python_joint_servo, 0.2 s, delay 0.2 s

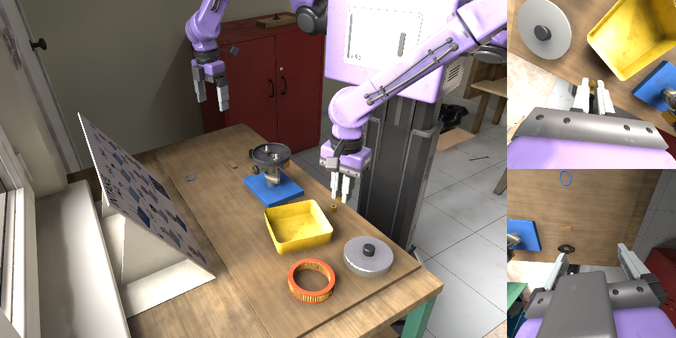R joints 161 10 -15 121 4 -44 0, 415 -354 192, 0 0 -100, 0 -100 0, 94. L joints 125 23 38 113 98 56 57, 437 119 100, 0 0 -100, 10 -99 0, 14. Torso joints 762. Base. Camera 1010 465 606, -56 -62 -55, -71 70 -6
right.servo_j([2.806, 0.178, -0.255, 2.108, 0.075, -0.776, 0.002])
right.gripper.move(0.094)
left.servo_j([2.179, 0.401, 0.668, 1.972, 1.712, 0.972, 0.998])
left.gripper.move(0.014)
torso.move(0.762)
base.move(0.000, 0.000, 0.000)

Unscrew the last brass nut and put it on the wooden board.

left.servo_j([2.065, 0.428, 0.588, 1.945, 1.610, 0.859, 0.851])
left.gripper.move(0.000)
